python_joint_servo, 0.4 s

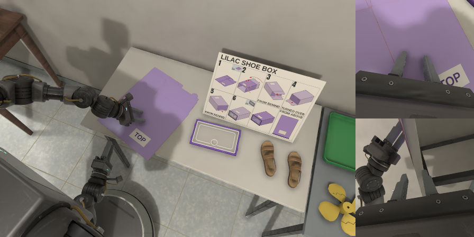R joints -13 -7 -51 67 34 29 -89, 368 73 760, 94 34 0, 0 0 -100, 32. L joints 42 23 -77 88 -24 -38 -113, 553 34 777, 49 -43 -76, -66 -75 0, 36. Torso joints 804. Base. Camera 182 -410 1798, 39 25 -88, 53 -85 -1
right.servo_j([-0.226, -0.124, -0.888, 1.174, 0.589, 0.509, -1.549])
right.gripper.move(0.032)
left.servo_j([0.738, 0.406, -1.345, 1.528, -0.412, -0.668, -1.979])
left.gripper.move(0.036)
torso.move(0.804)
base.move(0.000, 0.000, 0.000)

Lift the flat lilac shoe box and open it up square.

right.servo_j([-0.226, -0.124, -0.888, 1.178, 0.589, 0.505, -1.550])
left.servo_j([0.655, 0.483, -1.373, 1.716, -0.349, -0.781, -1.998])
base.move(0.000, 0.000, 0.001)
